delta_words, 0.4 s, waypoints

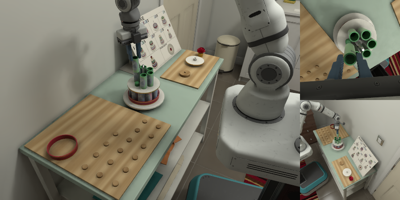R -62 455 869, 7 100 4, 86 -8 51, 27. Base. Camera 1447, 0 62 79, 100 0 0

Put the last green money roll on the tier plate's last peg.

R down 36 tipaway 0 close 3 B500500500
